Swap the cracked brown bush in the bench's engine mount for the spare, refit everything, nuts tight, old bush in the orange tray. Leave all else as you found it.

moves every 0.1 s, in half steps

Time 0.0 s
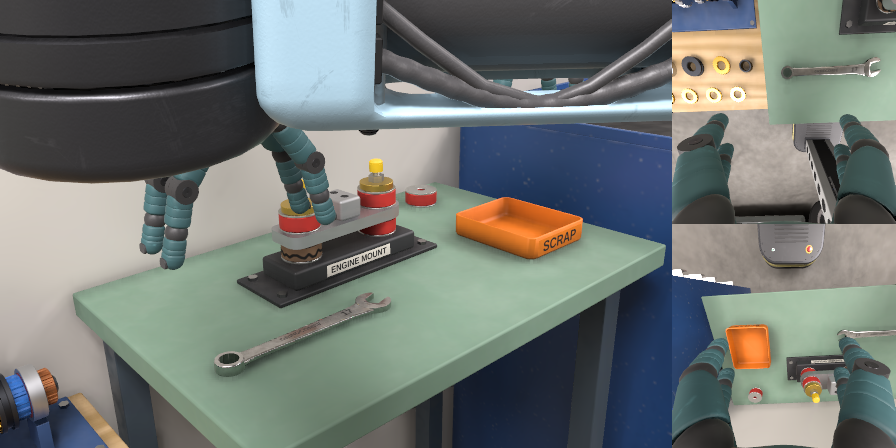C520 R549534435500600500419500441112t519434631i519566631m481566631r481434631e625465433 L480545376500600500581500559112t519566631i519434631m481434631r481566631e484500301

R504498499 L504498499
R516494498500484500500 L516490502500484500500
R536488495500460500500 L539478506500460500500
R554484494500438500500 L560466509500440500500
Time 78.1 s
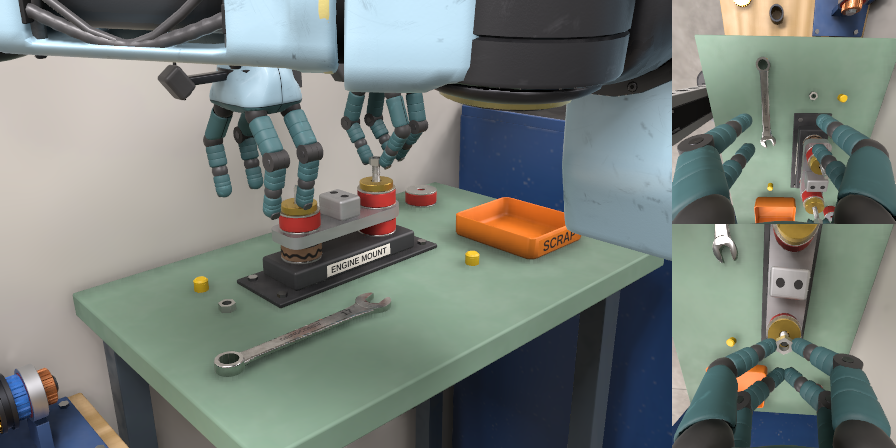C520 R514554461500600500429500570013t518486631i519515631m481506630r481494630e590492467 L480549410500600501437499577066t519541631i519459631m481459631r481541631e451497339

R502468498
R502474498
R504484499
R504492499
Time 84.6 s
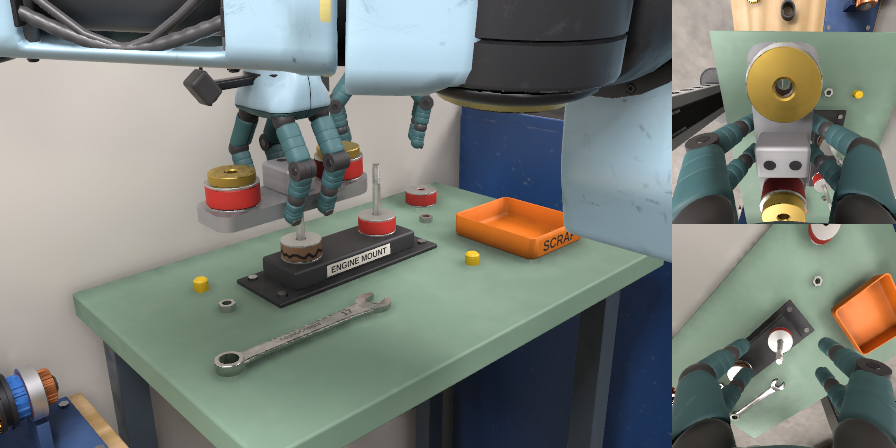C520 R510549460501600500600499491071t518457631i519544631m481544631r481456631e586484464 L486550403500600501437499578046t519530630i519468631m481468631r481531630e451497335

R417496417500588502500 L487496441
R424496422500582502500 L491496451
R433496431500572502500 L496494470
R443498440500562502500
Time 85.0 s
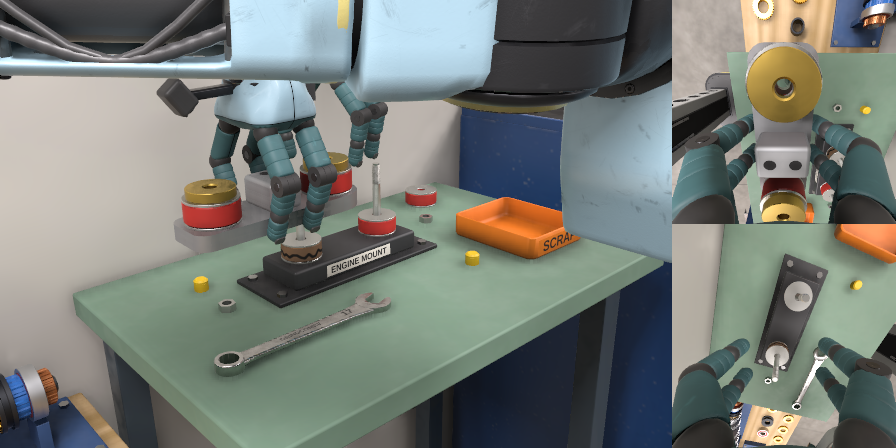C520 R495549446501600500582499443071t518456631i519544631m481544631r481456631e570483455 L484550394500600501437499578046t519530630i519468631m481468631r481531630e450498325

R455498452500550502500 L504496497
R465498465500540502500
R481498479500524502500
hold
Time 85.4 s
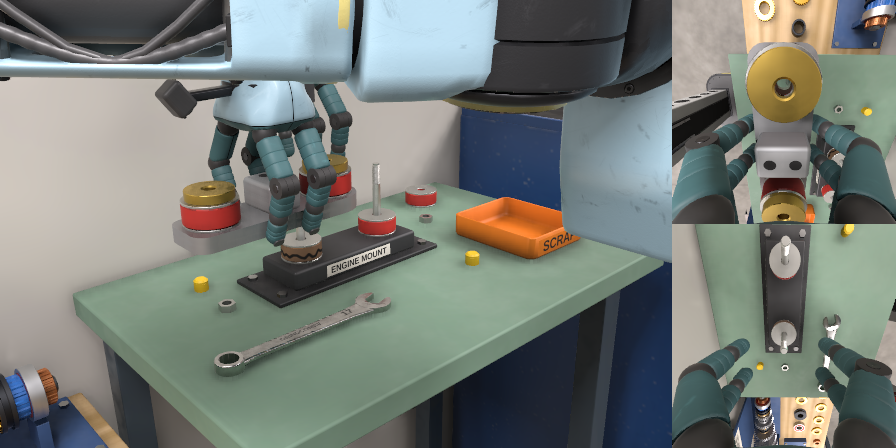C520 R487549438501600500564500423071t518456631i519544631m481544631r481456631e563484448 L484550394500600500437500578046t519530630i519468631m481468631r481531630e450498325

hold
hold
hold
hold
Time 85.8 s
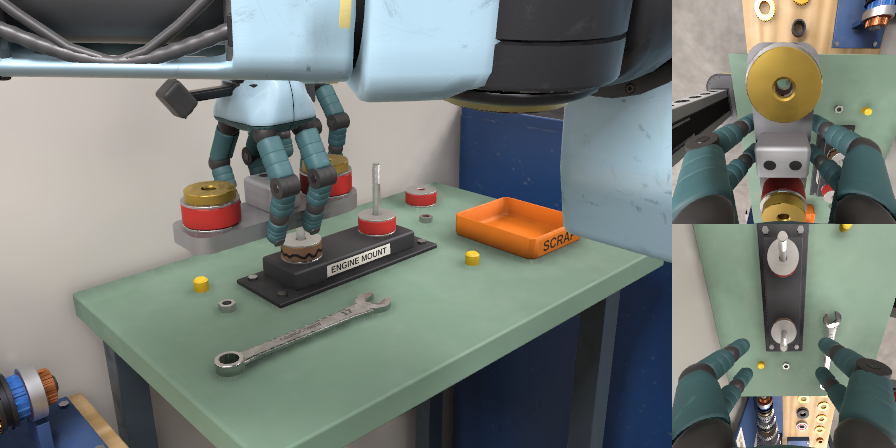C520 R487548438500600500563500422071t518456631i519544631m481544631r481456631e563484448 L484550394500600500437500578046t519530630i519468631m481468631r481531630e450498325

hold
L504492499
hold
L506492501
hold
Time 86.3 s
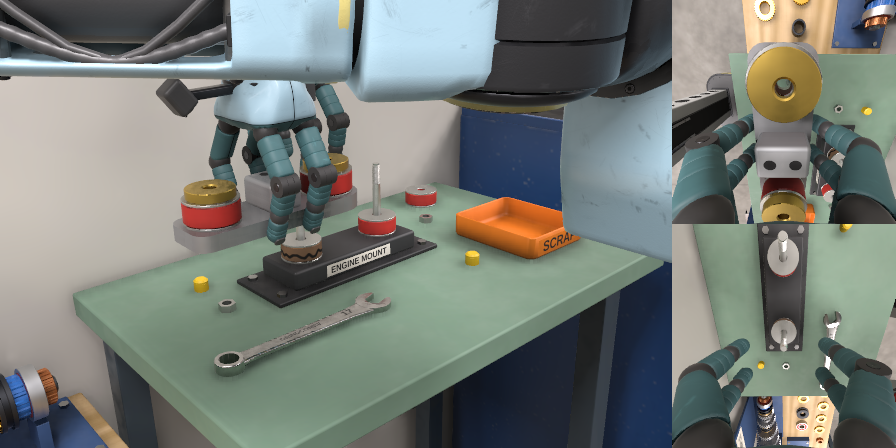C520 R487548438500600501563500422071t518456631i519544631m481544631r481456631e563484448 L484550394500600500437500578046t519530630i519468631m481468631r481531630e450498325

L504494499t500461482i500557461m500557461
hold
R504502499t500504500i500496500m500495500r500504500
R504518499
R504542499t500504500i500495500r500504500
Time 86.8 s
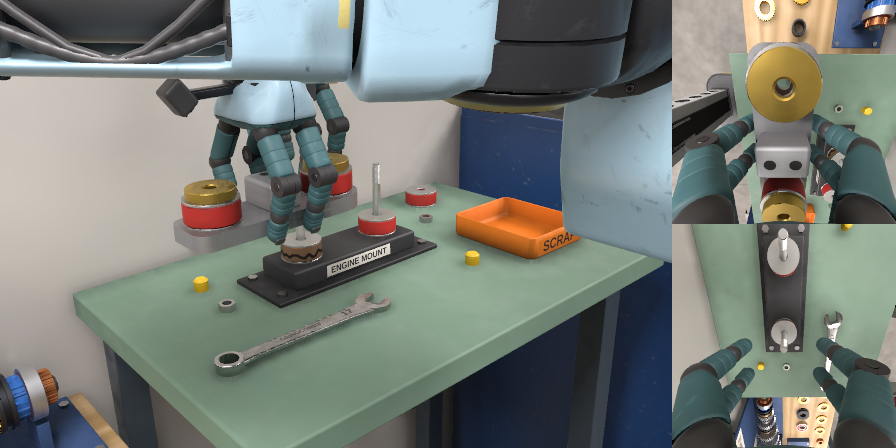C520 R487550438500600501563500422065t518460631i519541631m481540631r481459631e563484448 L484550394500600500437500578046t519530630i519468631m481468631r481531630e450498325

R504568499t500505500i500495500m500495500r500505500
R504586499i500495500m500495500r500505500
R504590499t500505500i500495500m500495500
R506582499t500505500i500495500m500495500r500505500
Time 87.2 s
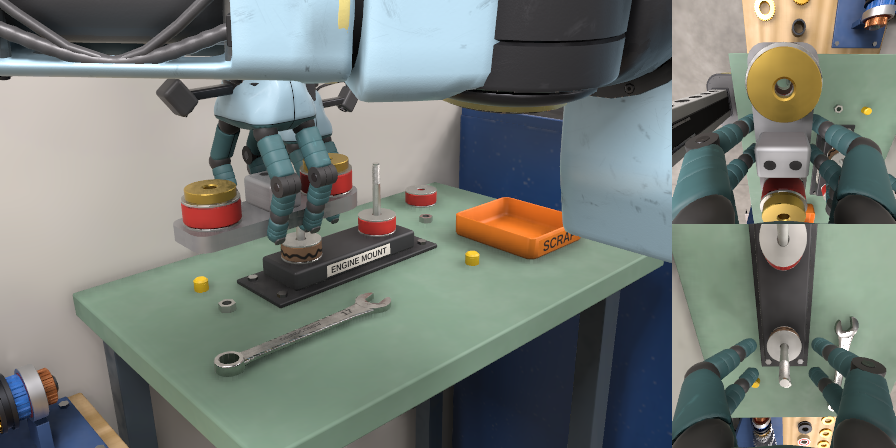C520 R487564438501600500563500422056t518464631i519537631m481536631r481463631e561491449 L484550394500600500437500578046t519530630i519468631m481468631r481531630e450498325

R506564499t500505500i500495500m500495500r500505500
R504548499t500505500i500495500m500495500r500505500
R504526499t500505500i500495500m500495500r500505500
Rt500505500i500495500m500495500r500505500
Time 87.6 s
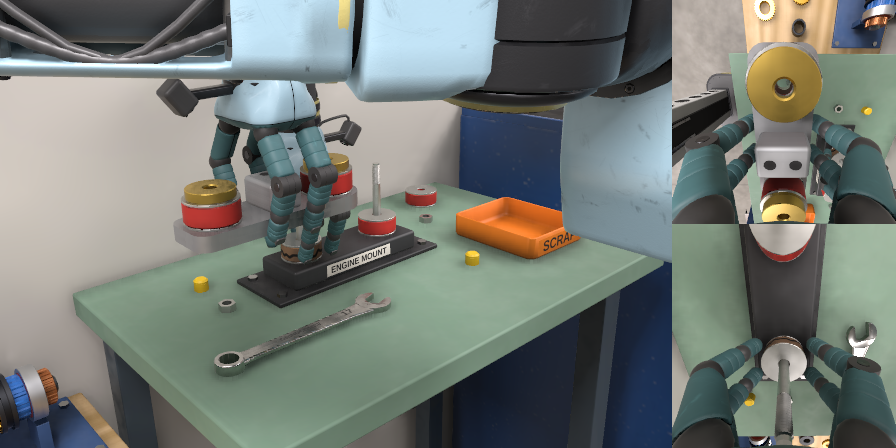C520 R487574438500600500563500422044t518471631i519531631m481530631r481468631e560496448 L484550394500600500437500578046t519530630i519468631m481468631r481531630e450498325

Rt500506500i500495500m500495500r500505500
Rt500506500i500494500m500494500r500505500
Rt500506500i500494500m500494500r500506500
Rt500506500i500494500m500494500r500506500
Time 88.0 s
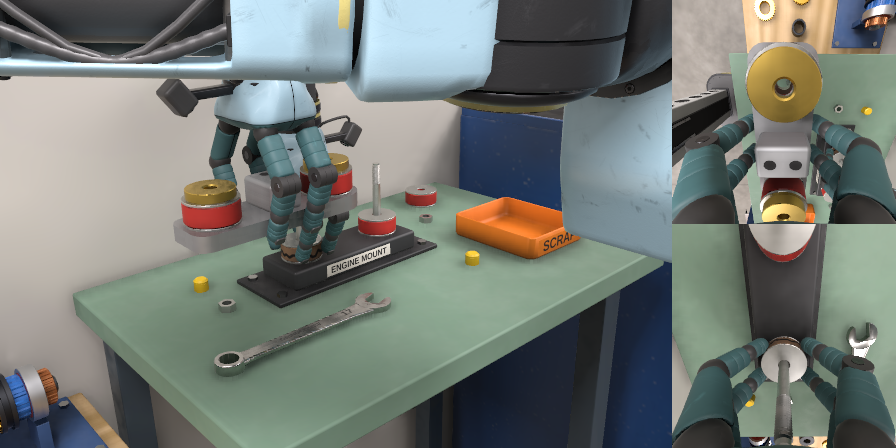C520 R487574438500600501563500422032t518477632i519525631m481525632r481474631e560496449 L484550394500600500437500578046t519530630i519468631m481468631r481531630e450498325

Rt500501500i500494500m500499500r500506500
Ri500499500r500506500
Rt500506498i500492498m500491498r500507498
Rt500512496i500485495m500483495r500514495
R504500499t500516495i500479492m500477492r500520493
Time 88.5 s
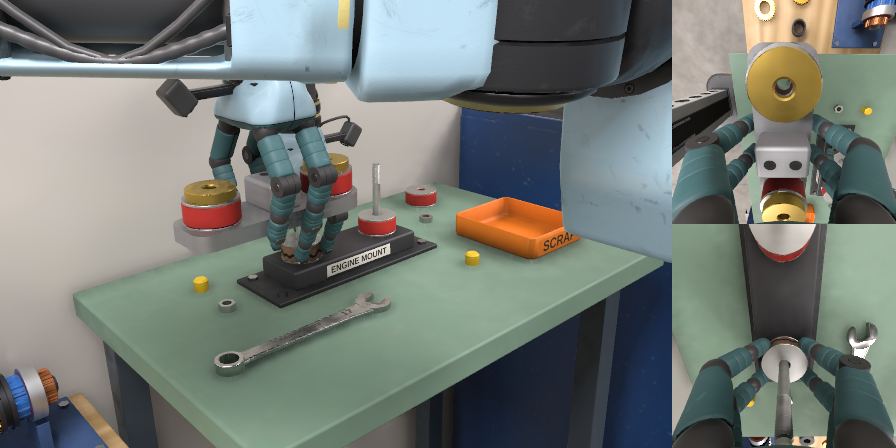C520 R487574438500600500563500422027t518479631i519522631m481524631r481478631e560496449 L484550394500600500437500578046t519530630i519468631m481468631r481531630e450498325

R504496499t500514495r500519493
R504486499
R504470499
R504452499
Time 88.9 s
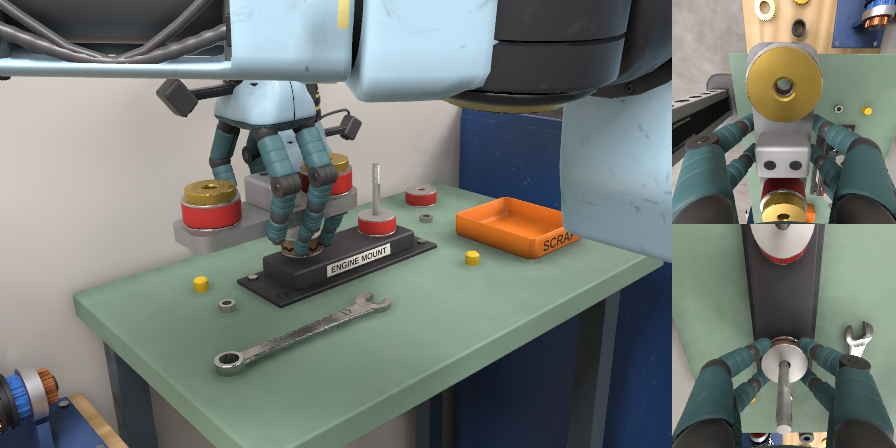C520 R487571438500600501563500422025t519480631i519521631m481523631r481478631e560495449 L484550394500600500437500578046t519530630i519468631m481468631r481531630e450498325

R504436499
R504424497
R504422497
R504426497
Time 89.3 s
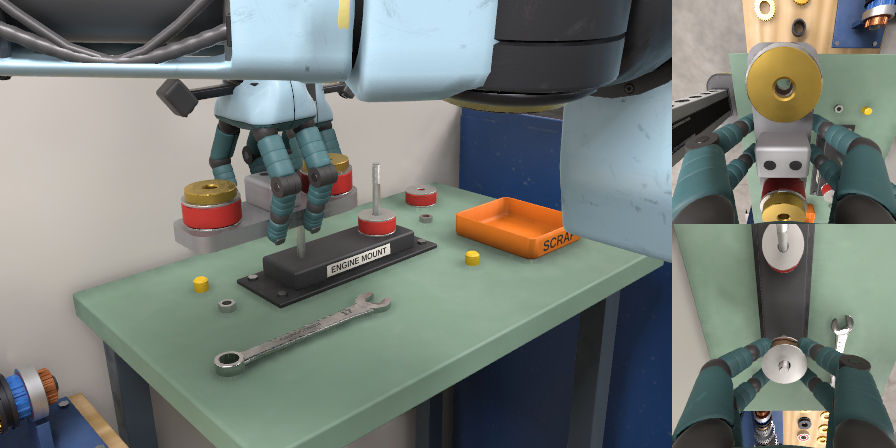C520 R487558438500600501563500422025t519480630i519521631m481523631r481478631e562489449 L484550394500600500437500578046t519530630i519468631m481468631r481531630e450498325

R504434499
R504444499
R504456499
R504472499
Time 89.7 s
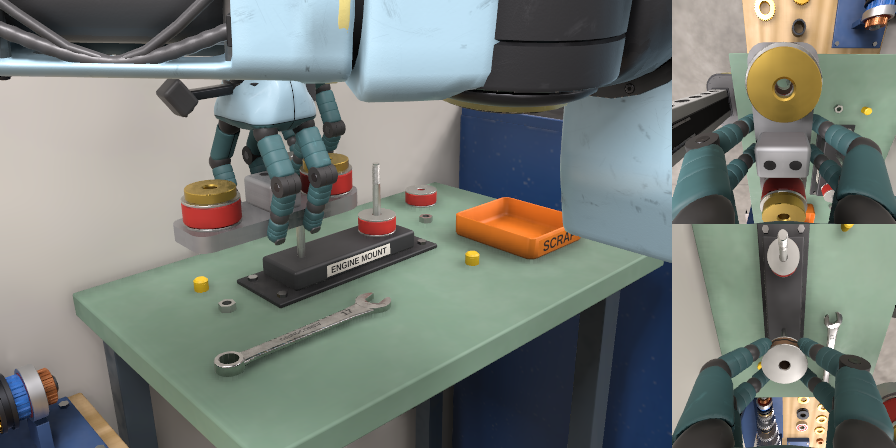C520 R487549438500600501563500422025t519480630i519521631m481523631r481478631e563484449 L484550394500600500437500578046t519530630i519468631m481468631r481531630e450498325

R504486499
hold
hold
hold
R530498510
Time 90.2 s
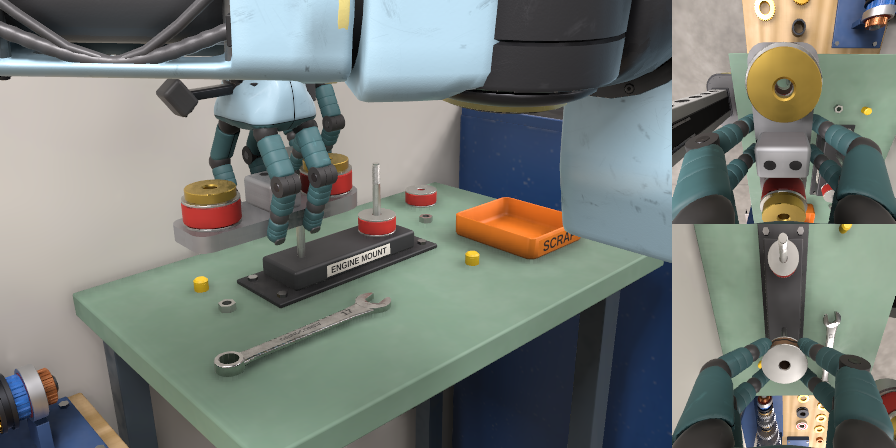C520 R487548438500600500563500422025t519480630i519521631m481523631r481478631e563484449 L484550394500600500437500578046t519530630i519468631m481468631r481531630e450498325

R556496520
R586496532e572476552 Lt499462483i501557461m501557461r501445463
R603496538498502500500e587474554
R613498542
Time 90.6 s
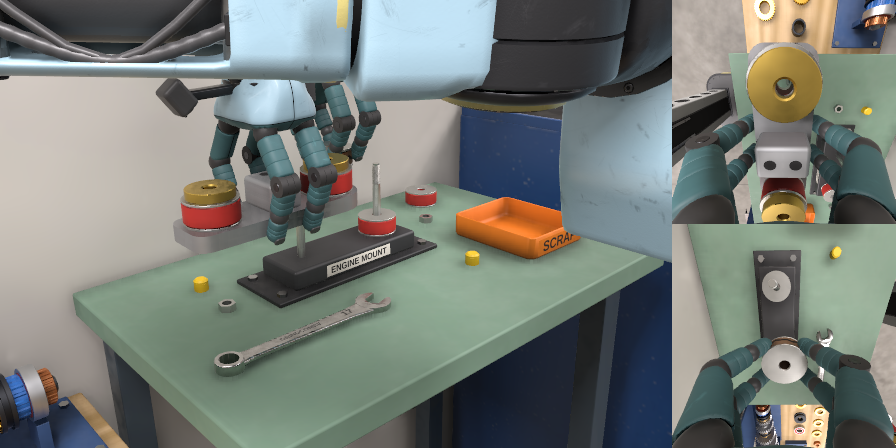C520 R499548443500600501563501422025t519480630i519521631m481523631r481478631e574480457 L484550394500600500437500578046t518530630i519468631m481468631r481531630e450498325

R618498543
R619498543
R620500545
R619508543
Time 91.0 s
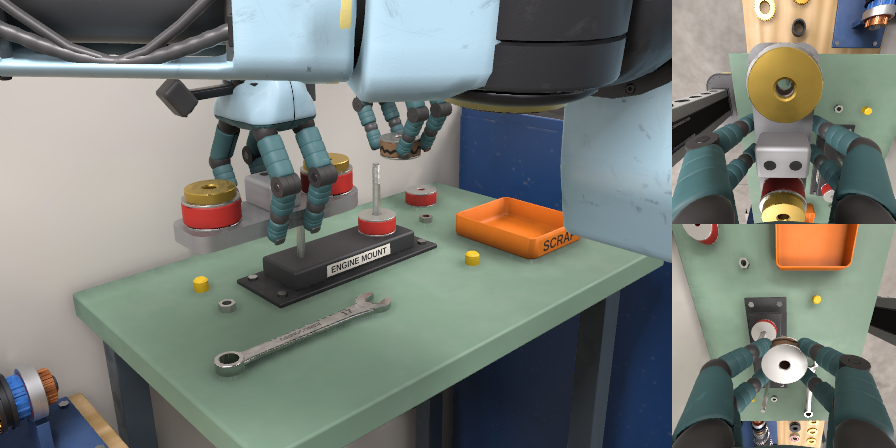C520 R520548451499600500562500422025t519480630i519521631m481523631r481478631e595478465 L484550394500600500437500578046t518530630i519468631m481468631r481531630e450498325

R616520544
R609542541t499512497i501480493m501478492r501519493
R601558538
R592568533e578530505
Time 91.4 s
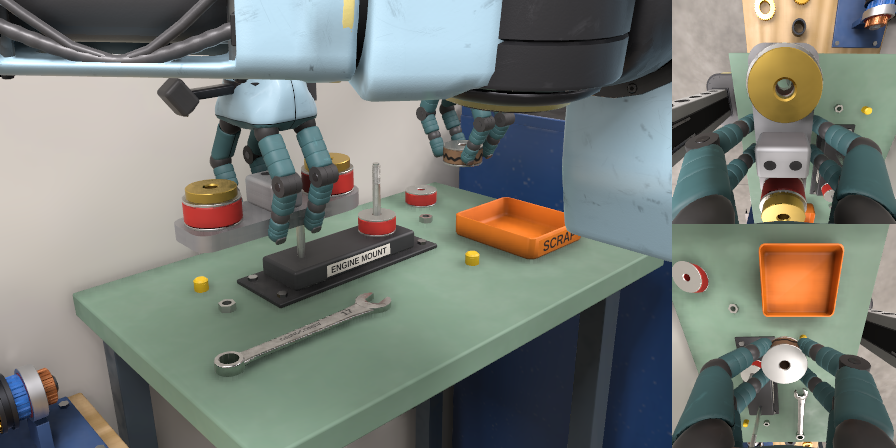C520 R537553458499600500562500422025t519480631i519521631m481523631r481478631e614482468 L484550394500600500437500578046t518530630i519468631m481468631r481531630e450498325

R583566528502502498500
R570558524
R559550520
R549542517
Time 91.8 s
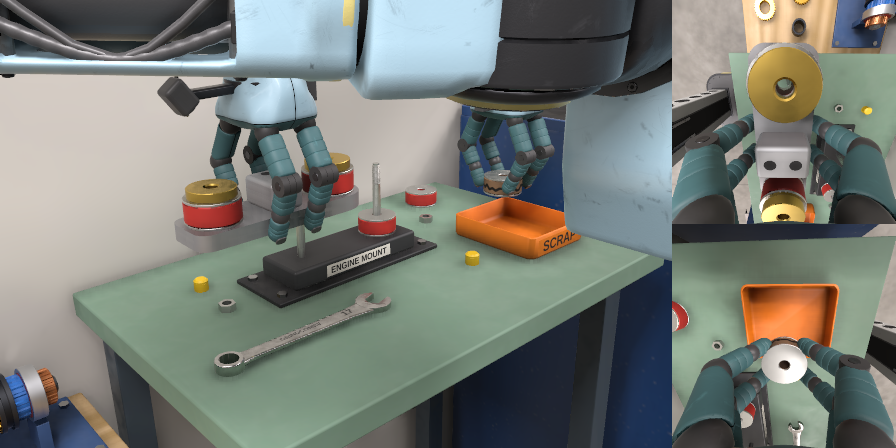C520 R552566464500600500562500421025t519480631i519521631m481523631r481478631e626487468 L484550394500600500437500578046t518530630i519468631m481468631r481531630e450498325

R540532512
R525518506
R510506503500500500500
hold
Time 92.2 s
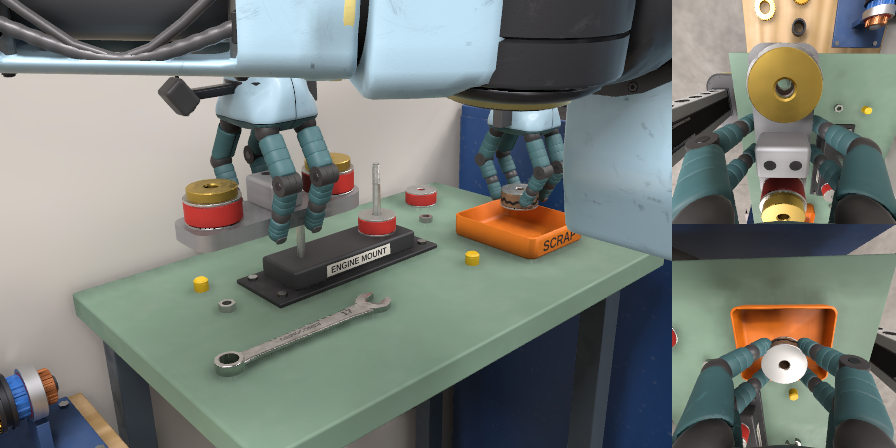C520 R558570466500600500562500421025t519480631i519521631m481523631r481478631e630490467 L484550394500600500437500578046t518530630i519468631m481468631r481531630e450498325

Ri501481493m501479492r501519493
R502498498i501481493m501479492r501519493
R502502498i501481493m501479493r501519493
R502514498i501481493m501479493r501519493
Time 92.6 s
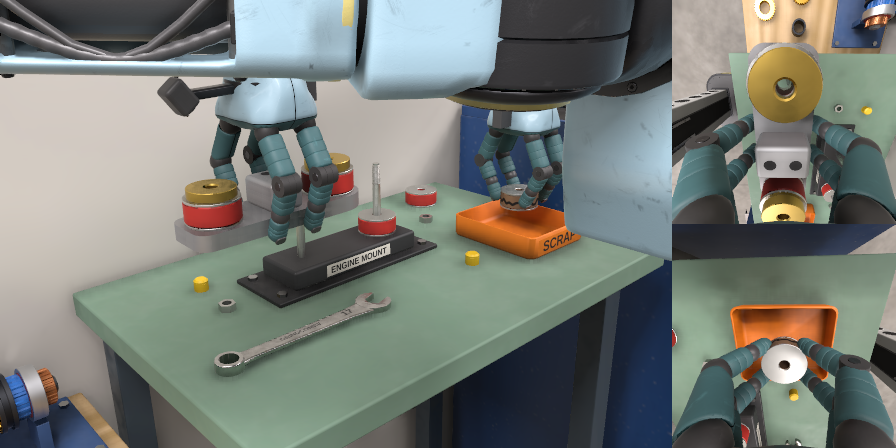C520 R557571466500600500562500421025t519480631i519521631m481523631r481478631e630490467 L484550394500600500437500578046t518530630i519468631m481468631r481531630e450498325

R502528498t499512496i501481493m501479493r501519493e493522505
R502538498i501481493m501479493r501519493
R502542498i501481493m501479493r501519493
R502536498i501481493m501479493r501519493
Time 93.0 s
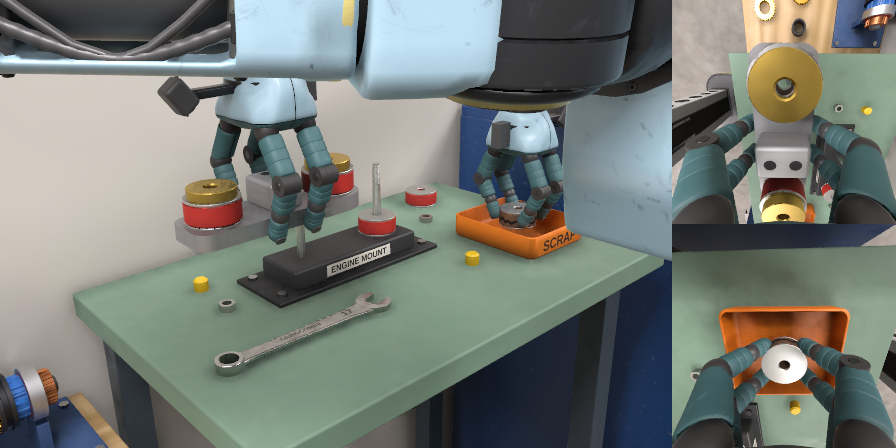C520 R557578466500600500562500421025t519480631i519521631m481523631r481478631e629494468 L484550394500600500437500578046t518530630i519468631m481468631r481531630e450498325

R502528498i501481493m501479493r501519493
R502516498i501481493m501479493r501519493
Ri501481493m501479493r501519493
Ri501481493m501479493r501519493
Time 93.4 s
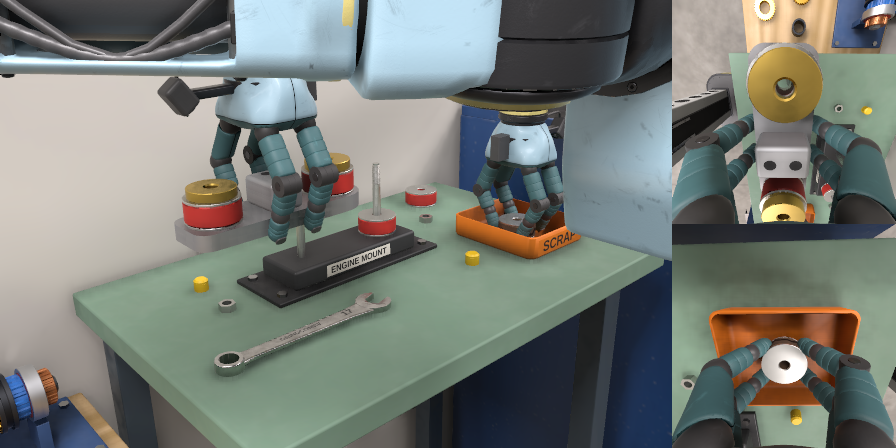C520 R557581466500600500562500421025t519480631i519521631m481523631r481478631e628495469 L484550394500600500437500578046t518530630i519468631m481468631r481531630e450498325

Ri501481493m501479493r501519493
Ri501481493m501479493r501519493
Ri501481493m501479493r501519493
Ri501481493m501479493r501519493
Ri501481493m501479493r501519493
R502500498i501481493m501479493r501519493
Ri501481493m502479493r502519493
Ri502481493m502479493r502519493
Ri502481493m502479492r502519493
Ri502481493m502479492r502519493
Ri502481493m502479493r502519493
Rt500506498i501490497m501489497r501510497
R502502498t500501500i500501500m500501500r500501500
Rt500498500i500502500m500502500r500498500
Rt500496500i500504500m500504500r500496500
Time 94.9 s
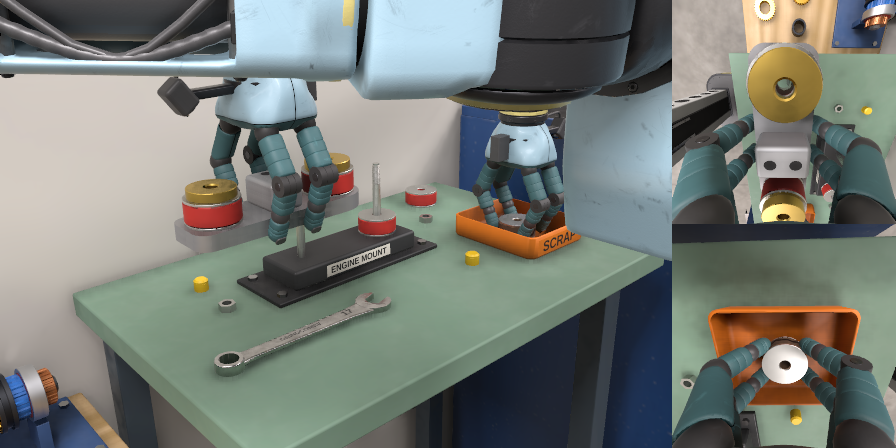C520 R557581465500600500562500421029t519478631i519524631m481525631r481476631e627495469 L484550394500600500437500578046t518530630i519468631m481468631r481531630e450498325

R500488500500502500500t500488500i500510500m500509500r500489500
R499464504500504500500t500479499i500519499m500518499r500481499
R487450520500520500500t500484500i500515500m500515500r500485500
R470456545500544500500t500492500i500508500m500507500r500492500
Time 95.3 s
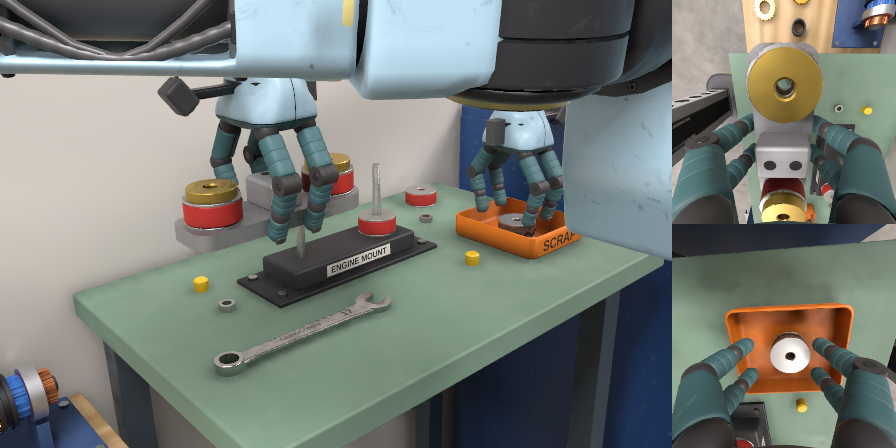C520 R555575468500600500556500417063t519460631i519539631m481540631r481461631e628494468 L484550394500600500437500578046t518530630i519468631m481468631r481531630e450498325

R453474567500566500500
R443488579500578500500t500501500r500501500
R439496584500582500500e428494508
R440496586502584502500e426500507
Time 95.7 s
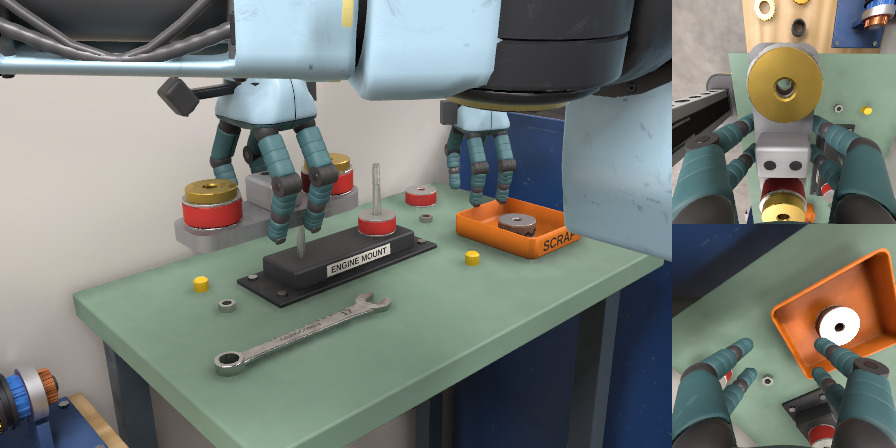C520 R545573482501600499511499401063t519460631i519539631m481540631r481461631e618493470 L484550394500600500437500578046t518530630i519468631m481468631r481531630e450498325

R443498583502582502500e426502503
R445498579502580502500e425512501 Lt501462484m500557460
R450498574502572502500
R455498565502564502500
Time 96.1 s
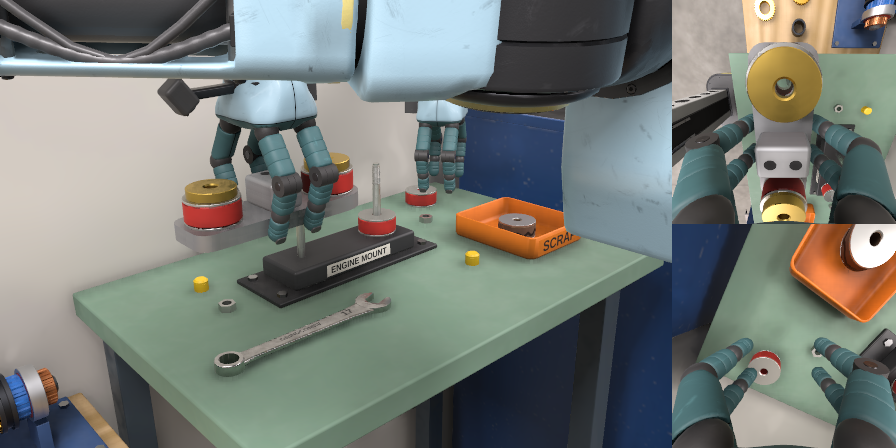C520 R536573495500600499468499405063t519460631i519539631m481540631r481461631e605494471 L484550394500600500437499578046t519530630i519468631m481468631r481531630e450498325

R463498554502554502500
R470500543502544500500
R480500529502530500500
R490498516502516502500
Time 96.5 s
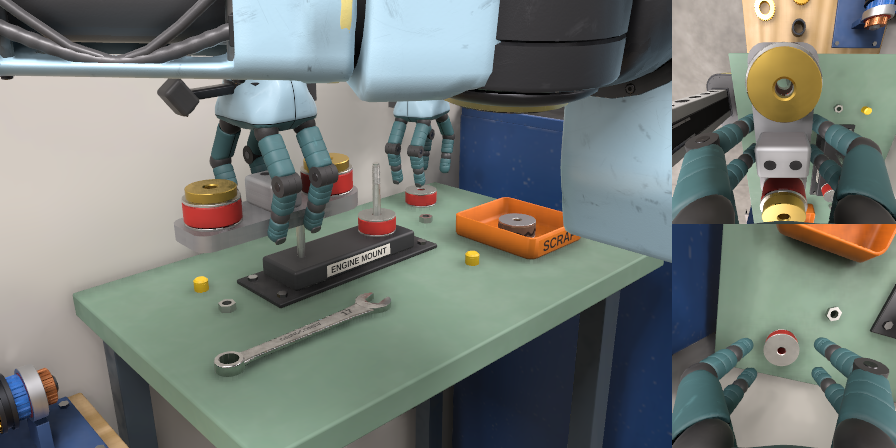C520 R530573504500600499441499419063t519460631i519539631m481540631r481461631e595497469 L484550394500600500437500578046t519530630i519468631m481468631r481531630e450498325

hold
hold
R504498497502500500500
hold
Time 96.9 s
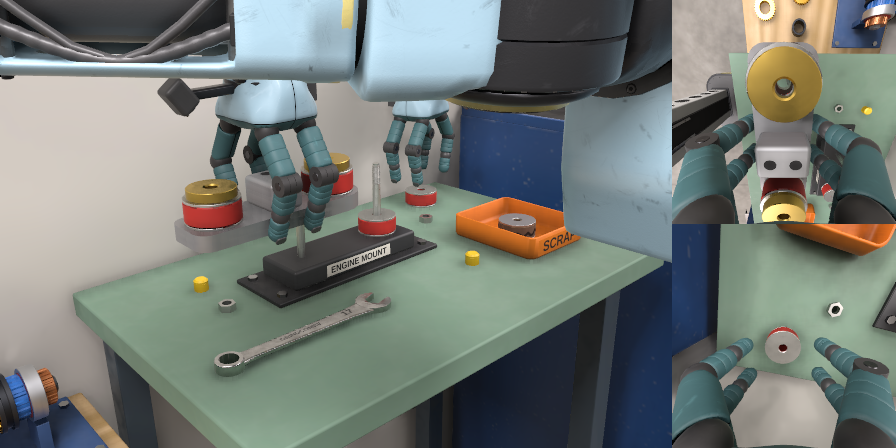C520 R530573505500600500440500420063t519460631i519539631m481540631r481461631e595497469 L484550394500600500437500578046t519530630i519468631m481468631r481531630e450498325

hold
hold
R504518499t500505500i500495500m500495500r500505500
R506538499
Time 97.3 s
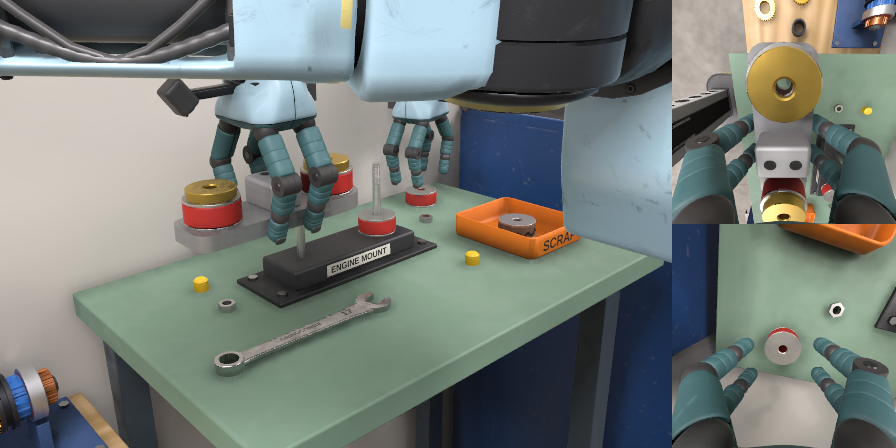C520 R530574505500600500440500420059t519463631i519538631m481538631r481463631e595497469 L484550394500600500437500578046t519530630i519468631m481468631r481531630e450498325

R506548499t500505500i500495500r500505500
R506542499t500505500i500495500m500495500r500505500
R504526497t500505500i500495500m500495500r500505500
Rt500505500i500495500m500495500r500505500
